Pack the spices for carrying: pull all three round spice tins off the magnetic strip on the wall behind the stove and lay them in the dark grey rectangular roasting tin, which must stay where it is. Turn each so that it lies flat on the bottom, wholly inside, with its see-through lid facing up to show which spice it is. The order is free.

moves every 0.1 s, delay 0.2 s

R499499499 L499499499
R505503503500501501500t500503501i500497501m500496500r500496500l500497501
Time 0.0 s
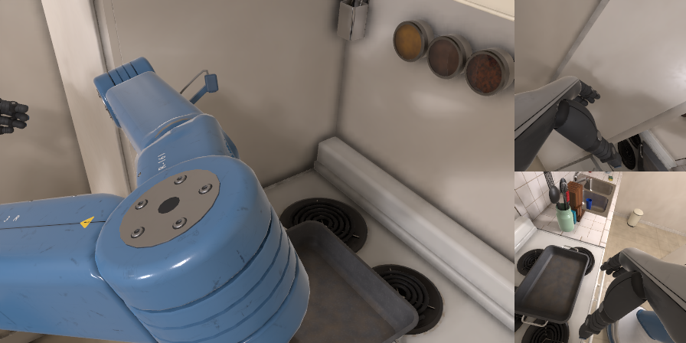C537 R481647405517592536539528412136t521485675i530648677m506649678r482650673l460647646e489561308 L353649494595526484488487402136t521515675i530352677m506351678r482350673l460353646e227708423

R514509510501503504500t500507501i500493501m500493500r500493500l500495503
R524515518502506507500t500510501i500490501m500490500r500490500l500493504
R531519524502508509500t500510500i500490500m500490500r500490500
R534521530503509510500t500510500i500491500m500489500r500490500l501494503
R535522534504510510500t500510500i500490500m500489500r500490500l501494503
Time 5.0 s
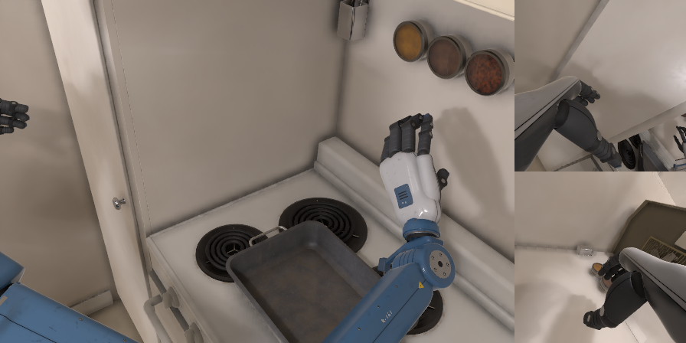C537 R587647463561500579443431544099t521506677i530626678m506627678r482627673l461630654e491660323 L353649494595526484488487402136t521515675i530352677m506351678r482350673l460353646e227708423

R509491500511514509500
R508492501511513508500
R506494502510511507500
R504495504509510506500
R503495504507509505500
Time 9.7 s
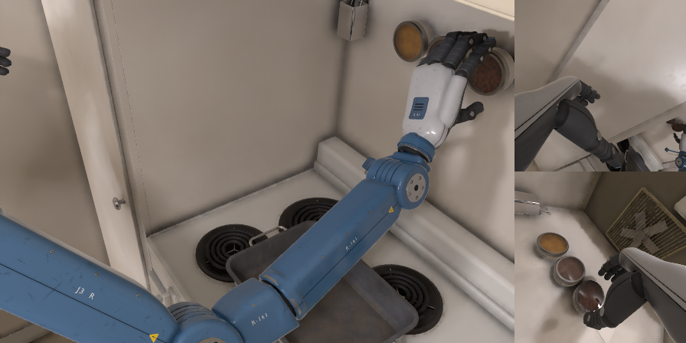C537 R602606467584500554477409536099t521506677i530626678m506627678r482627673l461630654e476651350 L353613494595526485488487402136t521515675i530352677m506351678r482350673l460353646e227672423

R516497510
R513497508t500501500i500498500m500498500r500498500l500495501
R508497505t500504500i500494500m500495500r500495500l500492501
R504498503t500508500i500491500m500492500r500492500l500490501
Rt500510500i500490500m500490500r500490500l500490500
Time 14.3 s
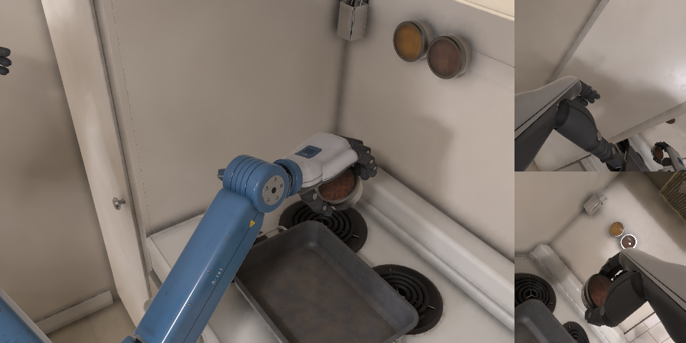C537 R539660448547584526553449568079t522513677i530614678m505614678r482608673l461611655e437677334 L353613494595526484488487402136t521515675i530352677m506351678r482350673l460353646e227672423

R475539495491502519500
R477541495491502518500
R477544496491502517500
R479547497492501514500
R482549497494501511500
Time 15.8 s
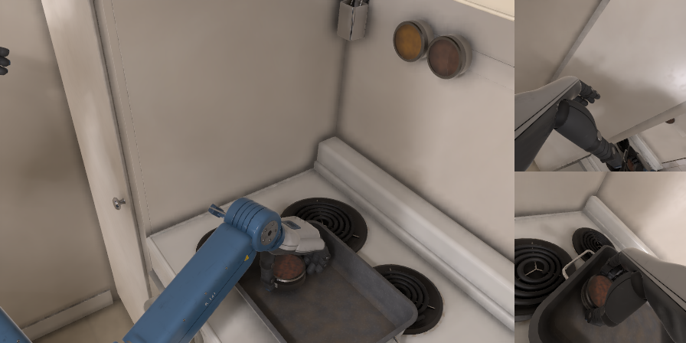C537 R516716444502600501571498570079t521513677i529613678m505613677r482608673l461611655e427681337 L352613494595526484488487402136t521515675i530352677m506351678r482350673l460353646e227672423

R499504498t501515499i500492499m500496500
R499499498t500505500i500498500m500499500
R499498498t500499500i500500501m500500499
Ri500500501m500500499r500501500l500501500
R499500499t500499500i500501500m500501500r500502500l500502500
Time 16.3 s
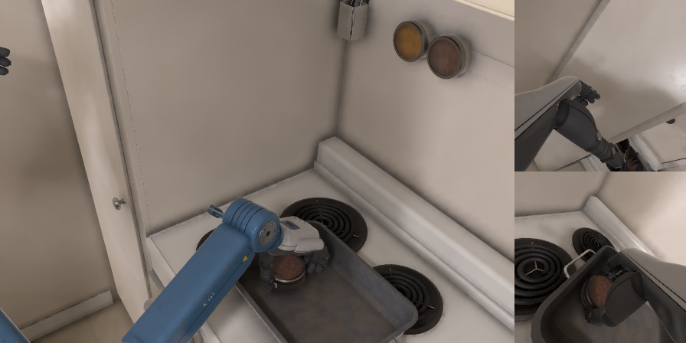C537 R516716444502600501571498570080t521513677i529614678m505614677r482608673l461611655e427681337 L352613494595526484488487402136t521515675i530352677m506351678r482350673l460353646e227672423

hold
Rt500498500i500504499m500503500r500504500l500504500
Rt500496500i500509500m500507501r500507500l500507500
Rt501496500i500511500r500510500l501506500
Rt501498500i501511500r500511500l500509500
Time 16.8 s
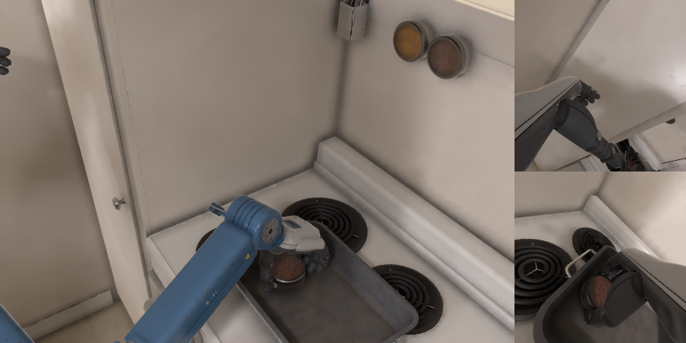C537 R516715444500600501571499570084t521510677i529615678m505615677r482610673l461613655e428681337 L353613494595526484488487402136t521515675i530352677m506351678r482350673l460353646e227672423

Rt500501500i501507500m501503501l500506500
Rt500503500
Rt500502500i500499501l500502500
Rt500502500m500502501
Rt500508500i500494500m500500501
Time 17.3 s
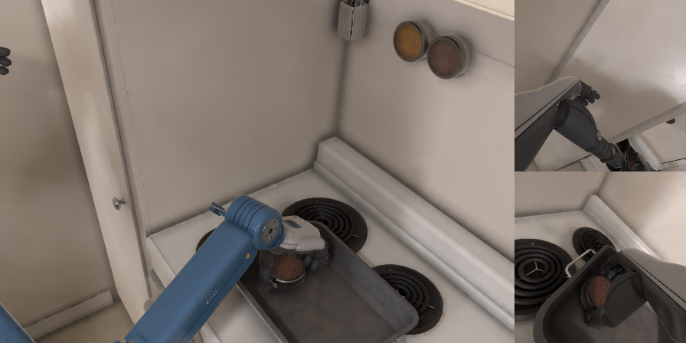C537 R516715444500600500571500570095t521507677i530627678m506620677r482623673l461625655e428681338 L353613494595526484488487402136t521515675i530352677m506351678r482350673l460353646e227672423

Rt501515500i500491500m500498500
R499499499t501517500i500490500m500497500
R500492499t500511500i500496500m500499500r500501500l500501500
R500482499t500499500i500503500m500504500r500503500l500502499
R500468500t499490500i500507500m500507500r500504500l500503499
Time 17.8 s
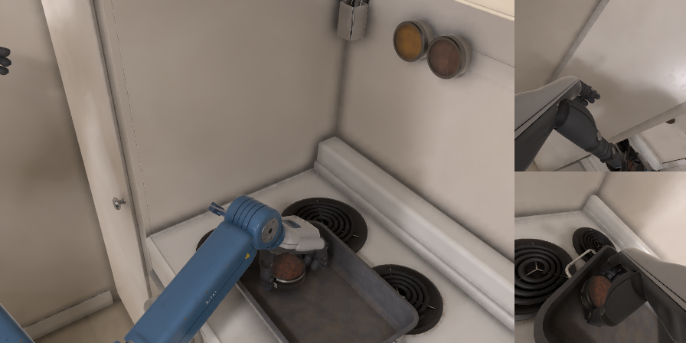C537 R515715443500600500571500570084t522514677i530620678m506619678r482623673l461626655e428681337 L353613494595526484488487402136t521515675i530352677m506351678r482350673l460353646e227672423

R500457500500500500500t500490499m500506500
R502451501502500498500i500504500
R505448502504501495500i500501500l500502499
R509448504506501492500
R511450506509501489500
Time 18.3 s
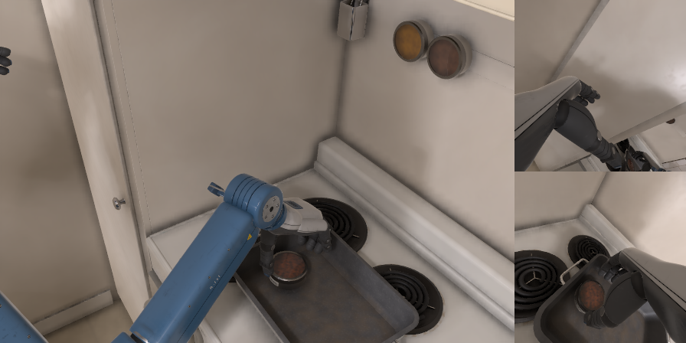C537 R516700444502600501571498570098t521507677i530626678m506627678r482627673l461629654e433680339 L353613494595526484488487402136t521515675i530352677m506351678r482350673l460353646e227672423

R513454507511502487500
R514458507512502486500
R515461508512502485500
R516462509512502485500
R517463510512502485500
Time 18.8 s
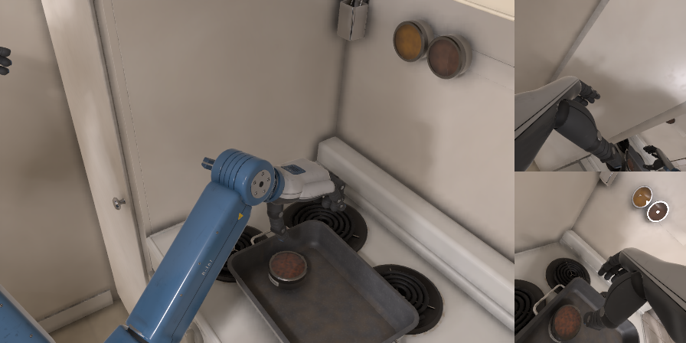C537 R523677448519597515571476566099t522506676i530627678m506627678r482627673l462626655e433679340 L353613494595526484488487402136t521515675i530352677m506351678r482350673l460353646e227672423

R518464510513502485500
R519465510513502485500
R519466511513502484500
R520466512513502484500
R521468512513502484500
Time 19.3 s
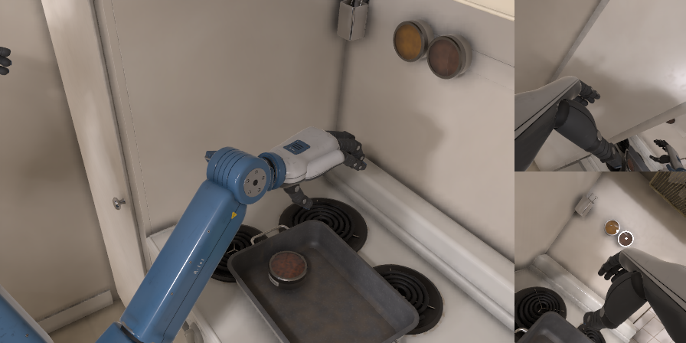C537 R535656455546582535561443555099t522506676i530627678m506627678r482627673l462626655e430681342 L353613494595526484488487402136t521515675i530352677m506351678r482350673l460353646e227672423

R522468513513502484500
R522469514513502485500
R523469514513502485500
R524470514513502484500
R524471515513503484500
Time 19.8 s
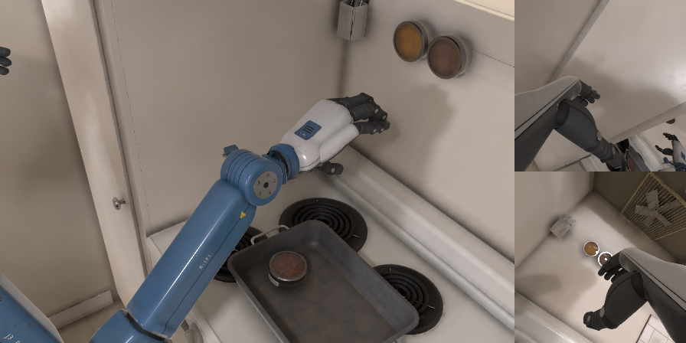C537 R548638462566558548544418538100t522506676i530627678m506627678r482627673l462626655e429682351 L353613494595526484488487402136t521515675i530352677m506351678r482350673l460353646e227672423

R525472516513503484500
R526473517512502485500
R527474518512502485500
R530474519512502486500
R532474521511502487500
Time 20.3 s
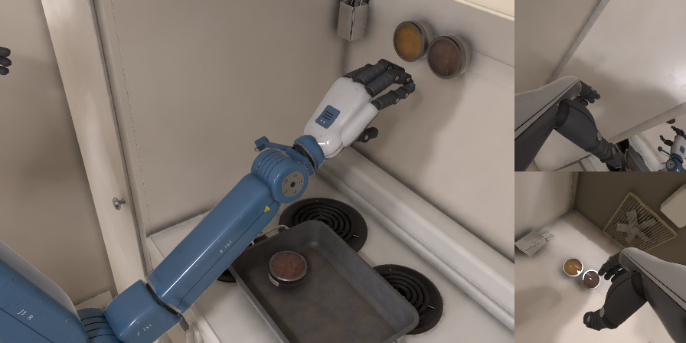C537 R562622471579527555521404517100t522506676i530627678m506627678r482627673l462626655e431680369 L353613494595526485488487402136t521515675i530352677m506351678r482350673l460353646e227672423

R531477520508502490500
R527482518505501494500
R522488514
R516492509
R507496504500500500500
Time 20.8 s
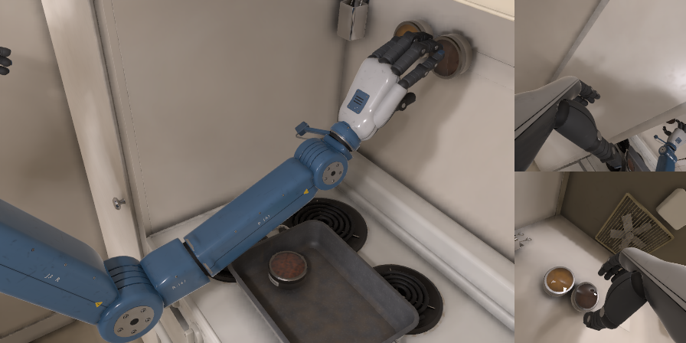C537 R579609482584501555501400501100t522506676i530627678m506627678r482627673l462626655e442670388 L353613494595526485488487402136t521515675i530352677m506351678r482350673l460353646e227672423

hold
R498498499
hold
R500498500
R506497504
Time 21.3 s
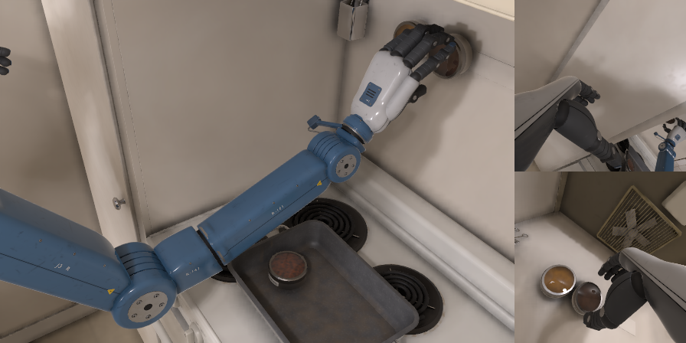C537 R584607485584500555500400500100t522506676i530627678m506627678r482627673l462626655e446667391 L353613494595526484488487402136t521515675i530352677m506351678r482350673l460353646e227672423

R514495508
R521495512
R524497515
R522498515
R517497512t500504500m500498500r500498500l499501500
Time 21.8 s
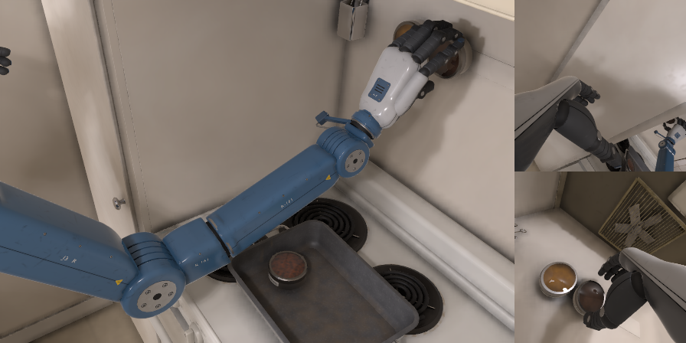C537 R590607488584500555500400500100t522506676i530627678m506627678r482627673l462626655e451662394 L353613494595526485488487402136t521515675i530352677m506351678r482350673l460353646e227672423

R511497507t500507500i500496500m500495500r500495500l499498500
R506497504t500510500i500492500m500492500r500492500l499495500
R502497501t500511500i500490500m500490500r500490500l500491499
R500497500t500500501i500489499m500489500r500489500l500491499
Ri500489500m500490500r500495500l500497500
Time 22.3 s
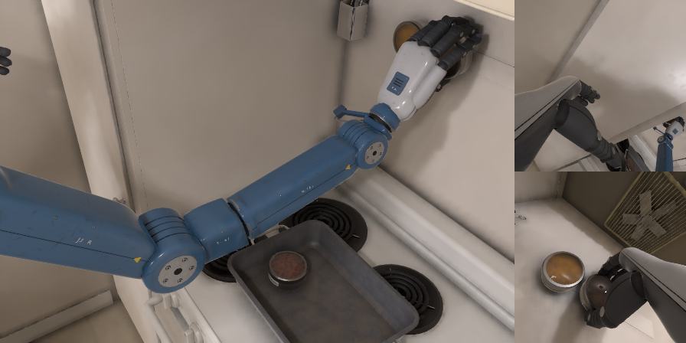C537 R599607494584500555500400500091t522511676i530623678m506622678r482622673l461622656e458654399 L353613494595526484488487402136t521515675i530352677m506351678r482350673l460353646e227672423

Rt500506500i500501500m500502500r500499500l500502500
Rt500514499i500502500m500504500
Rt501521499i499498500m500503500
R499497499t501519499i499495500m500499500
R497496498t501520499i500490500m500494500r500499500l500499500
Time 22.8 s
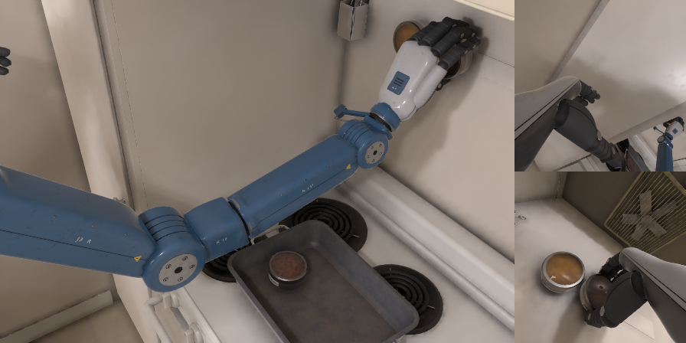C537 R599607494584500555500400500082t521512677i530615678m506615678r482614673l461617655e459654400 L353613494595526484488487402136t521515675i530352677m506351678r482350673l460353646e227672423

R494496496i500489499m500493499r500497500l500496500
R489496493
R485496490
R484497489
R484498489
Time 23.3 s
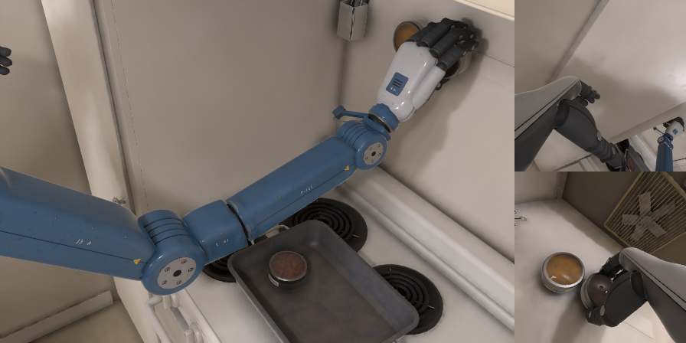C537 R598607493584500555500400500079t521515677i530616678m506615678r482612673l461614655e457656398 L353613494595526484488487402136t521515675i530352677m506351678r482350673l460353646e227672423

R487498491
R491498493
R495498497
hold
R498498499
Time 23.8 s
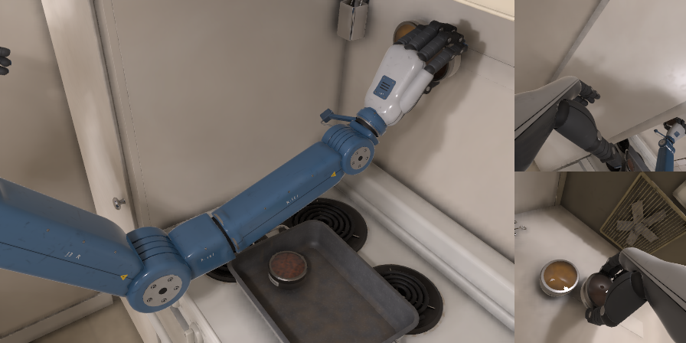C537 R591606489584501555500400500079t521515677i530616678m506615678r482611673l461614655e452661395 L353613494595526484488487402136t521515675i530352677m506351678r482350673l460353646e227672423

hold
hold
hold
R490500493
R482503486500501501500
R475508479498501503500
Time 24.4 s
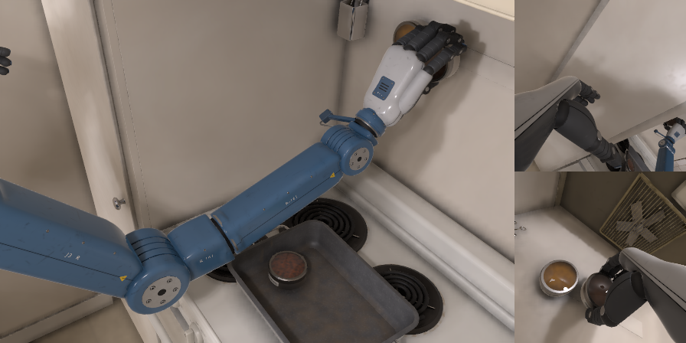C537 R591606488584500555500400500079t521515677i530616678m506615678r482611673l461614655e451662394 L353613494595526484488487402136t521515675i530352677m506351678r482350673l460353646e227672423

R472511475497500505500
R470518471495500509500
R470522470492501512500
R471523470491501514500
R474524471490501515500
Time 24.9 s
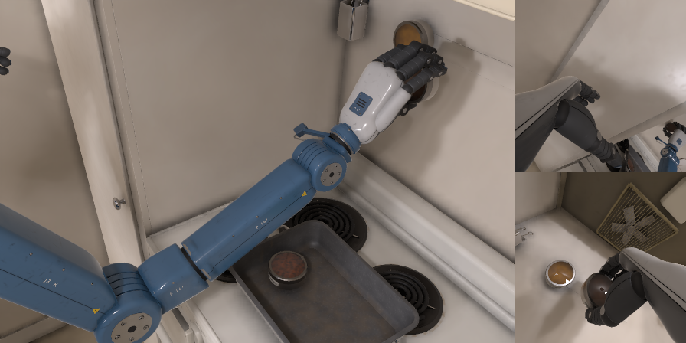C537 R577615477583513554512401506079t521515677i530616678m506615678r482611673l461614655e440672384 L353613494595526484487487402136t521515675i530352677m506351678r482350673l460353646e227672423

R476525473490500516500
R477525474490500516500
R477527474490501517500
R478528474489501517500
R479528475489500516500
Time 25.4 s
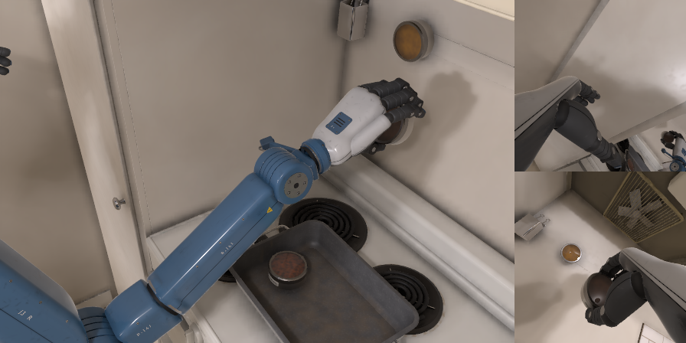C537 R564631463575546548539411523079t521515677i530616678m506615678r482611673l461614655e430680367 L353613494595526484488487402136t521515675i530352677m506351678r482350673l460353646e227672423

R480528476489500516500
R481530477489501517500
R481531478489501517500
R482532479489500517500
R483533479489500517500
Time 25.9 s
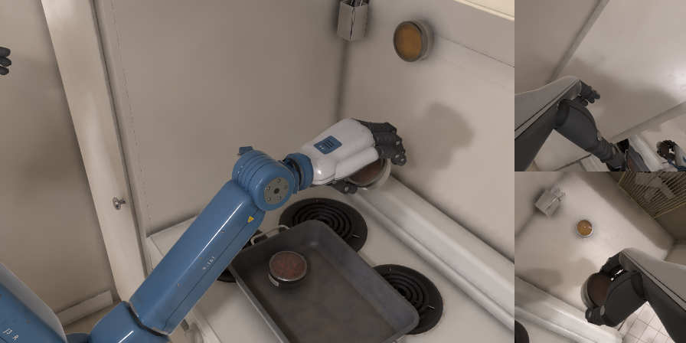C537 R553649449557574536563432537079t521515677i530616678m506615678r482611673l461614655e427682356 L353613494595526484488487402136t521515675i530352677m506351678r482350673l460353646e227672423

R485534479489501518500
R486535480489501518500
R487535481489500517500
R487537482489500517500
R488539483489500517500
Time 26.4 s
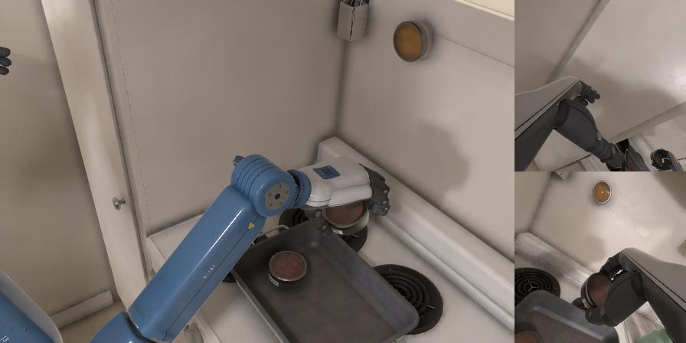C537 R543669438532593520580462546079t521515677i530616678m506615678r482611673l461614655e427682351 L353613494595526484488487402136t521515675i530352677m506351678r482350673l460353646e227672423

R489542485489500517500
R490546486490500514500
R491548488493500511500
R493547492496500507500
R496542496498501503500
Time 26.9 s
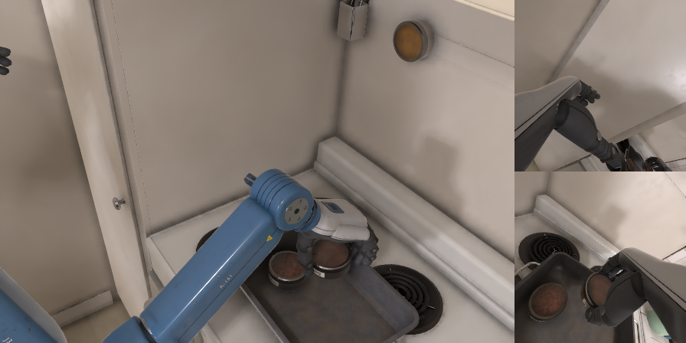C537 R536693429505600502586495550079t521515677i530616678m506615678r482611673l461614655e430681349 L353613494595526484488487402136t521515675i530352677m506351678r482350673l460353646e227672423

R498535498
R499527499500500499500
R499518499
R499512499
R499505499
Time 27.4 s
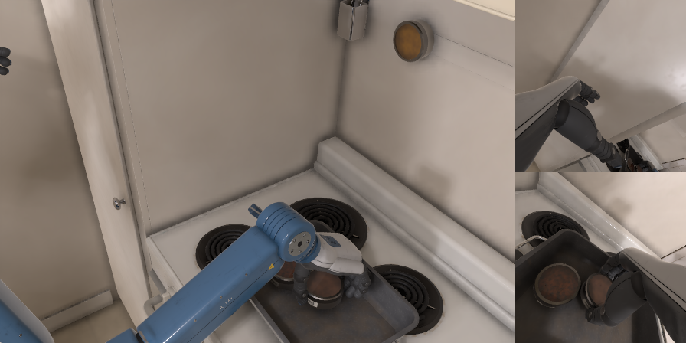C537 R535713428499600500587501550079t521515677i530616678m506615678r482611673l461614655e426683347 L353613494595526484488487402136t521515675i530352677m506351678r482350673l460353646e227672423

hold
hold
hold
Rt501509500i500495500m500497500
R499498500t500501500i500501500m500499500
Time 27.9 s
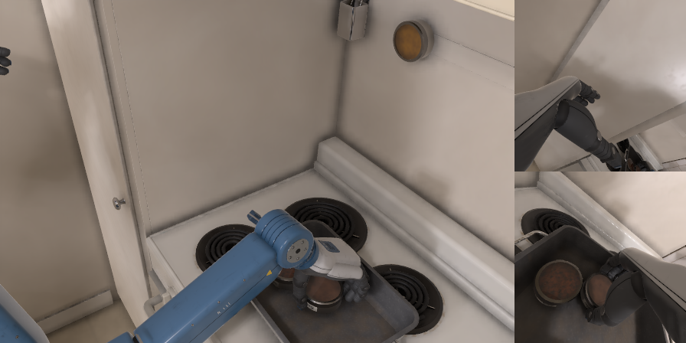C537 R535715427500600500587500550079t521515677i530616678m506615678r482611673l461614655e424683346 L353613494595526484488487402136t521515675i530352677m506351678r482350673l460353646e227672423

Rt500499500m500501500r500501500l500501500
Ri500501500m500501500
R499498499t500499500i500501500m500502500r500502500l500502500
Rm500502500r500502500l500502500
Rt500496500i500505500m500506500r500506500l500506500
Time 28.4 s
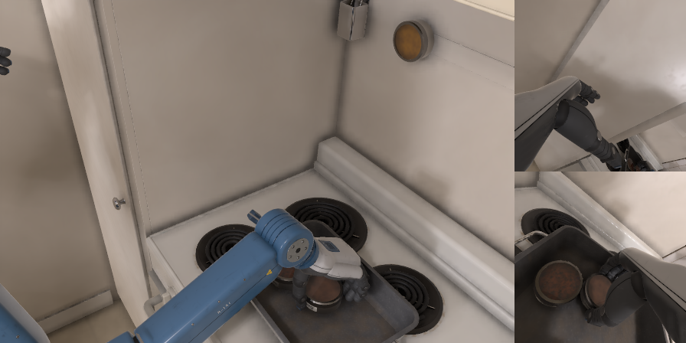C537 R535715428500600500587500550082t521513677i530617678m505616678r482612673l461614655e424683347 L353613494595526484488487402136t521515675i530352677m506351678r482350673l460353646e227672423

Ri500507500m500506500r500509500l500509500
Rt500498500i500504500r500509500l500508500
hold
Rt500501500l500502500
hold
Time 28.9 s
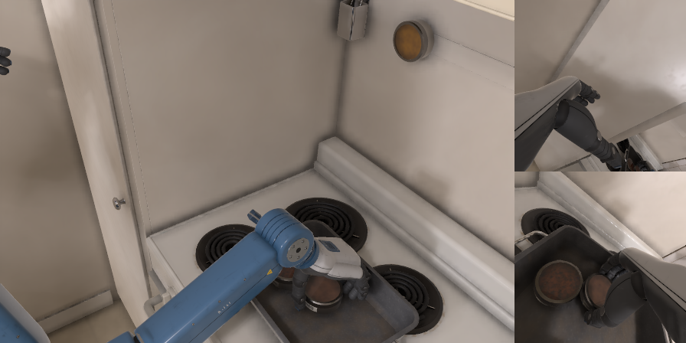C537 R535715428500600500587500550092t521509677i530623678m505622678r482622673l461625655e424683346 L353613494595526484488487402136t521515675i530352677m506351678r482350673l460353646e227672423

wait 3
R499499499
hold
hold
R499490499t500496500i499503500m500505500r500504500l500502499
R499480500i499504500m500506500l500503499
R500468500i500503500m500504500l500503499
R499461500
R500452503501499498500m500499500l500499500
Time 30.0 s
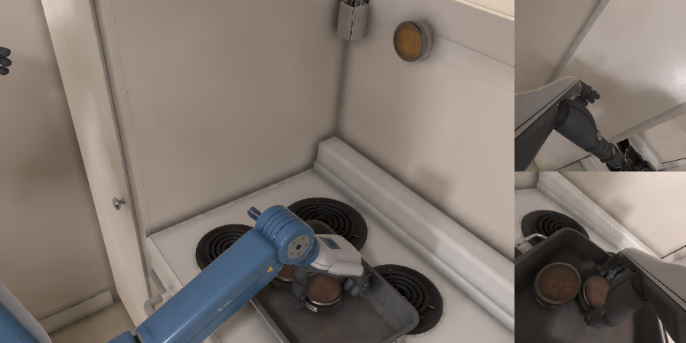C537 R535712428500600500587500550097t521507677i530625678m505626678r482626673l461628654e425683347 L353613494595526484488487402136t521515675i530352677m506351678r482350673l460353646e227672423

R501448508503499496500
R502447513506498492500l500501500
R502449517508497489500
R503453520509497486500
R503457521510497485500
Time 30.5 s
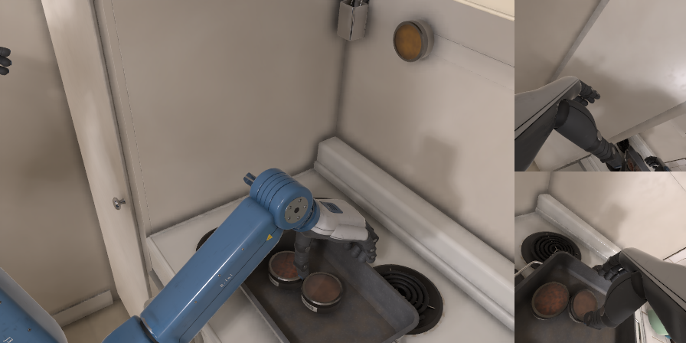C537 R536688431507600505586491551099t521506677i530626678m505627678r482627673l461629654e431681349 L353613494595526484488487402136t521515675i530352677m506351678r482350673l460353646e227672423

R504460522511497485500
R505461523511497485500
R505463524512498484500
R505463525512498484500
R506464526512498484500
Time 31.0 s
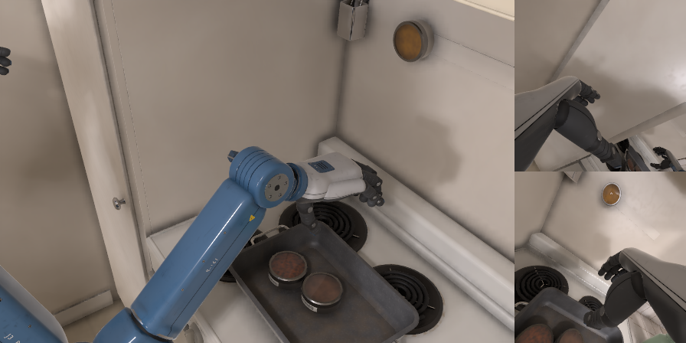C537 R540666444532592522577461551099t521506677i530626678m505627678r482627673l461630654e430681352 L353613494595526484488487402136t521515675i530352677m506351678r482350673l460353646e227672423

R507465527512499483500
R507468527512499483500
R507468528512499483500
R508469528512500484500
R508470528511500484500
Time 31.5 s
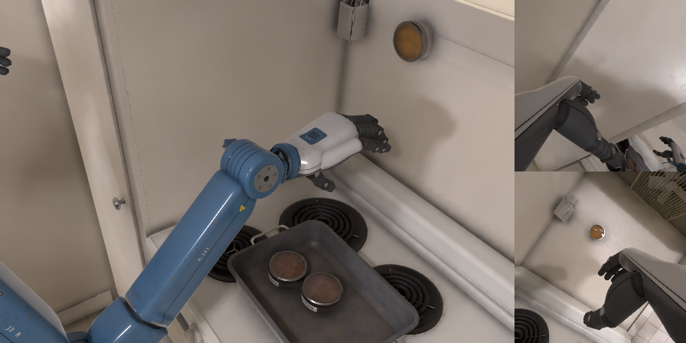C537 R545647458555574540560432543099t521506677i530626678m505627678r482627673l461630654e426682358 L353613494595526484488487402136t521515675i530352677m506351678r482350673l460353646e227672423

R509471529511500483500
R509472530511500483500
R510473530512501483500
R511473530512501483500
R512475531511501483500
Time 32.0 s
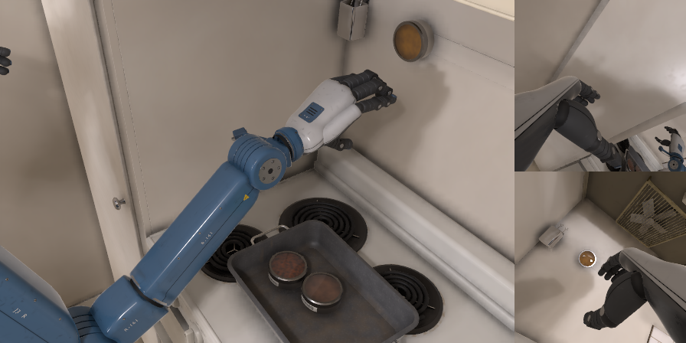C537 R552630474572547551538412528099t521506677i530626678m505627678r482627673l461630654e425682370 L353613494595526485488487402136t521515675i530352677m506351678r482350673l460353646e227672423

R513476532510502483500
R516476534509502484500
R519475535509501486500
R520477532507500490500
R519482527504500494500
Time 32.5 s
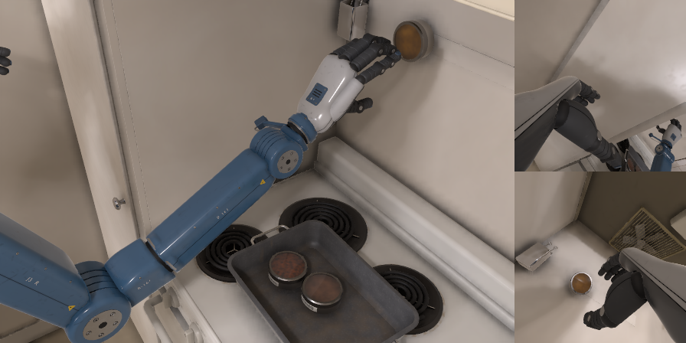C537 R560615491583514554510401510099t521506677i530626678m505627678r482627673l461630654e426676392 L353613494595526485488487402136t521515675i530352677m506351678r482350673l460353646e227672423

R517488520502500497500
R514492513
R507496506500500500500
hold
hold
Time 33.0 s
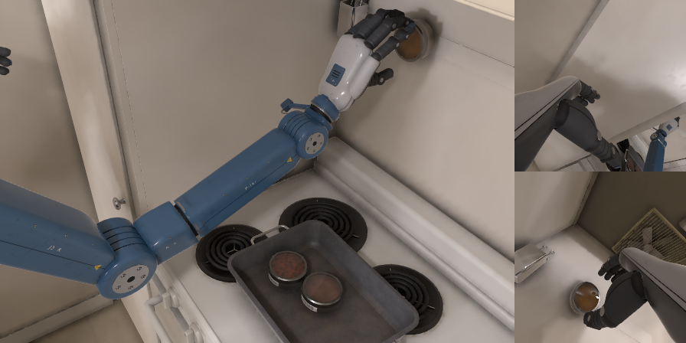C537 R571607505584500554498400503099t521506677i530626678m505627678r482627673l461630654e436665406 L353613494595526484488487402136t521515675i530352677m506351678r482350673l460353646e227672423

hold
hold
hold
R506498504
R513497510
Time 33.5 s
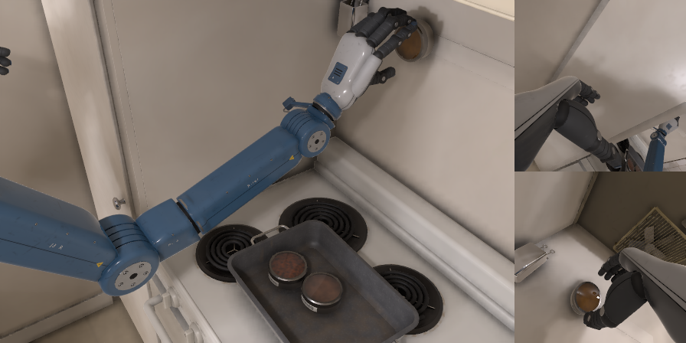C537 R572607505584500554498400503099t521506677i530626678m505627678r482627673l461630654e436664406 L353613494595526484488487402136t521515675i530352677m506351678r482350673l460353646e227672423

R520496515
R522498517
R521497514
R517498511t500501500i500498500m500498500r500498500l500496501
R511497507t500504500i500494500m500495500r500495500l500492501
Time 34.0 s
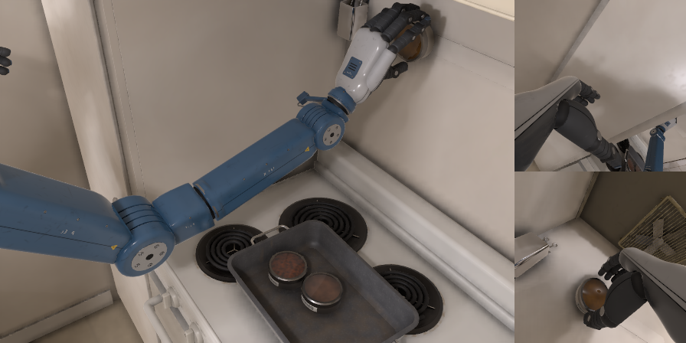C537 R581607512584500554498400502099t521506677i530626678m505627678r482627673l461630654e443657411 L353613494595526485488487402136t521515675i530352677m506351678r482350673l460353646e227672423

R506497505t500508500i500491500m500492500r500492500l500490501
Rt500510500i500490500m500490500r500490500l500490500
R500498500t500499500i500489500m500489500r500489500l500496500
Rt501500500i499500500m500501500r500495500
Rt501506500i500499500m500503500r500499500
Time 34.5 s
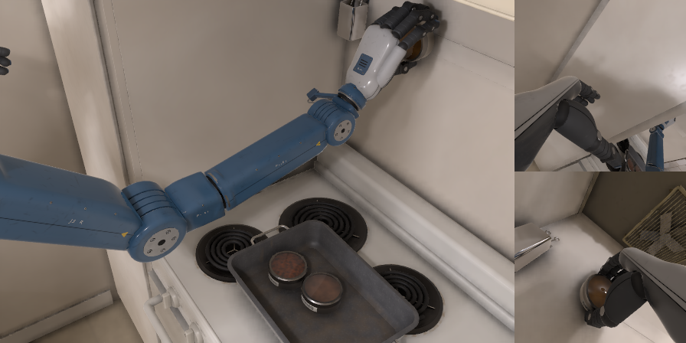C537 R586607515584500554498400503085t521511677i530617678m505617678r482617673l461617655e449651414 L352613494595526484488487402136t521515675i530352677m506351678r482350673l460353646e227672423

Rt501514500i500497500m500503500
R500498499i500496500
Rt501516500i500493500m500498500
Rt501515499m500497500
Rt501518498i500489499m500494499r500498500l500497500
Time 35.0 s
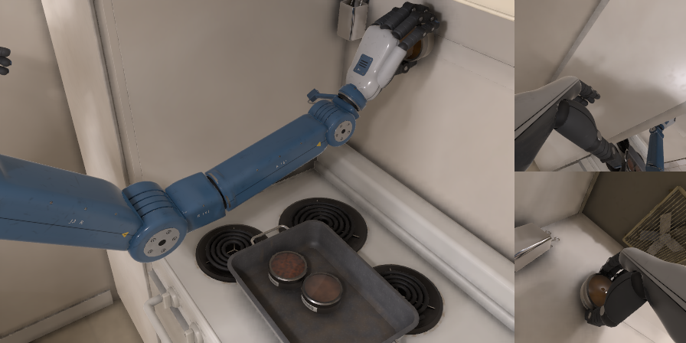C537 R586607515584499554498400502083t522513677i530616678m505618678r482614673l461617655e449651414 L353613494595526484488487402136t521515675i530352677m506351678r482350673l460353646e227672423

R499497499t501518498i500488499r500496500l500496500
R496497497i499487499r500496500l500496500
R492497494t500518499m501496500
R487497491
R484497489
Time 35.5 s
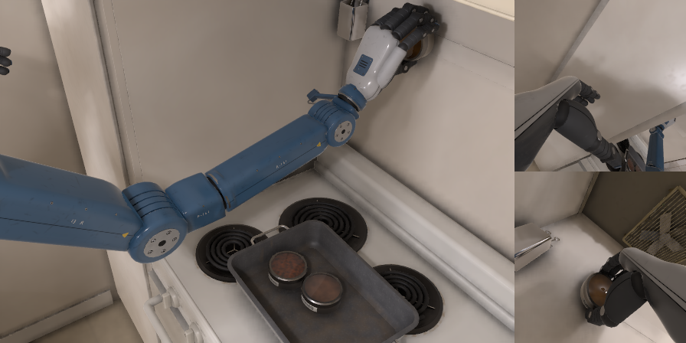C537 R586607515584500554498400502079t522515677i530616678m505615677r482610673l461613655e449652414 L353613494595526484488487402136t521515675i530352677m506351678r482350673l460353646e227672423

R483496489
R485498491
R489498493
R493499495
hold
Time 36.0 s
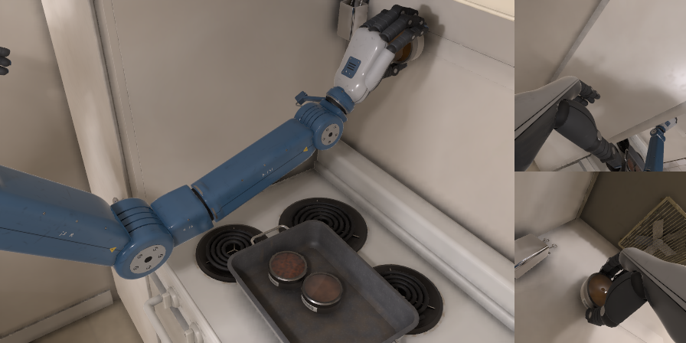C537 R578607510584501554499400503079t521515677i530615678m506615678r482610673l461613655e443658410 L352613494595526484488487402136t521515675i530352677m506351678r482350673l460353646e227672423

hold
Rt502518498
hold
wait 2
R498497499
hold
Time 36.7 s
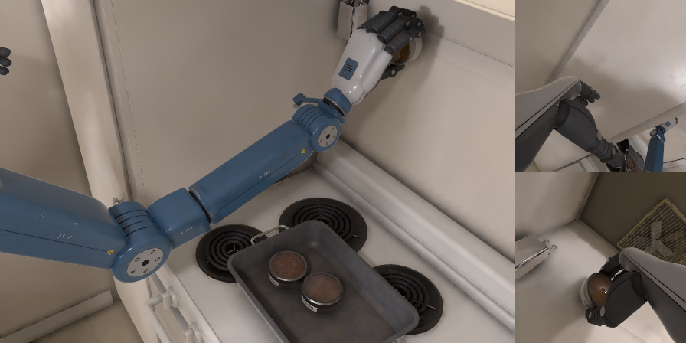C537 R578607509584500554499400503079t521515676i530616678m506615678r482610673l461613655e441660410 L353613494595526484488487402136t521515675i530352677m506351678r482350673l460353646e227672423

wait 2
R491499491
R484501483499500500500
R479506475498500502500
R479509469498500503500
R479515462496499506500
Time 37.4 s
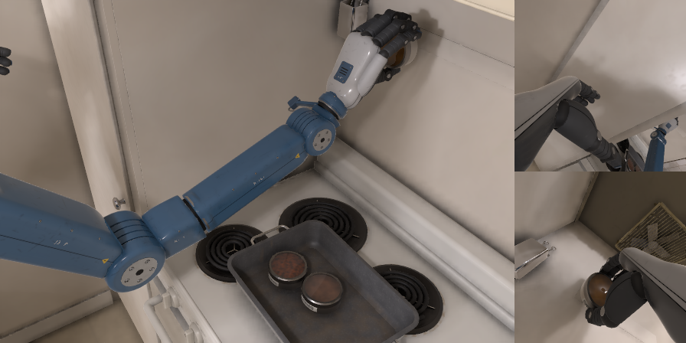C537 R574608505584502554499400504079t521515676i530616678m506615678r482610673l461613655e439663407 L353613494595526484487487402136t521515675i530352677m506351678r482350673l460353646e227672423

R481519457493499508500
R482521455491499511500
R483521456489499513500
R485521457488498514500
R486522457488498514500
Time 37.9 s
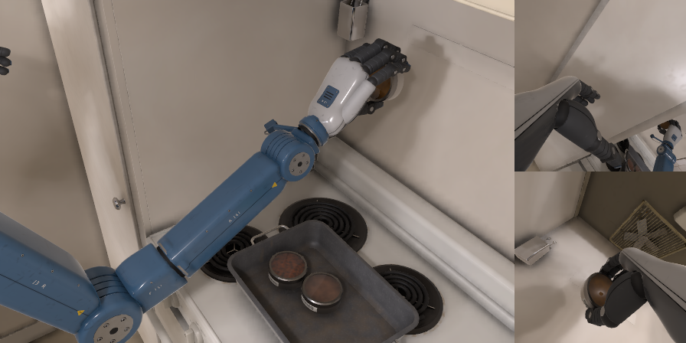C537 R563619485581521554515402516079t521515676i530616678m506615678r482610673l461613655e431676385 L353613494595526484487487402136t521515675i530352677m506351678r482350673l460353646e227672423

R486524458488498515500t503518499i500488499m500496499
R487524458488498515500
R488525459488498515500
R490526459488498515500
R490527460488498515500
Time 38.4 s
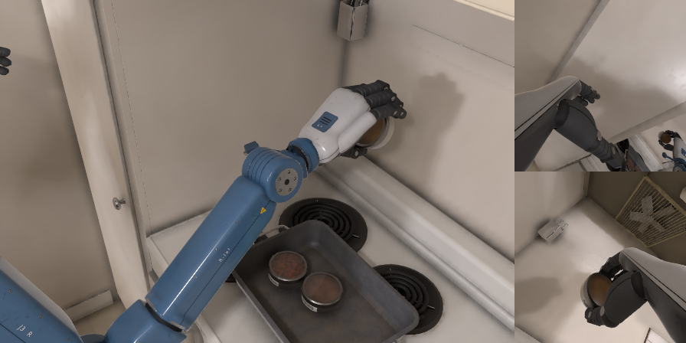C537 R556634463569553549539415537079t523515676i530616678m506614677r482610673l461613655e434680354 L353613494595526484488487402136t521515675i530352677m506351678r482350673l460353646e227672423

R491527460487498515500
R492528461487498515500
R492529462487498515500
R493531462488498515500t500518499m500497500
R493531462488498515500
